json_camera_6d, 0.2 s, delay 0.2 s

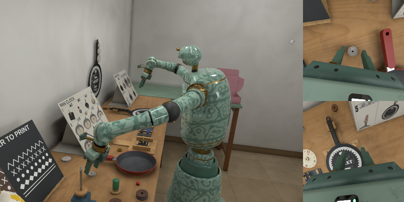R -84 -124 1905, -41 86 32, 22 -25 94, 44. L -267 300 1043, -36 83 42, 49 -21 85, 50. Base. Camera 631, 8 -96 -28
{"right": {"position": [-0.084, -0.124, 1.905], "rotation": [-0.887, -0.453, 0.086, 0.220, -0.252, 0.942], "gripper": 0.044}, "left": {"position": [-0.267, 0.300, 1.043], "rotation": [-0.795, -0.511, 0.327, 0.486, -0.212, 0.848], "gripper": 0.050}, "base": [0.000, 0.000, 0.000]}

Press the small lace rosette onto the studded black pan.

{"right": {"position": [-0.084, -0.124, 1.906], "rotation": [-0.887, -0.453, 0.088, 0.222, -0.252, 0.942], "gripper": 0.044}, "left": {"position": [-0.268, 0.319, 1.048], "rotation": [-0.798, -0.510, 0.321, 0.479, -0.213, 0.852], "gripper": 0.050}, "base": [0.000, 0.000, 0.000]}
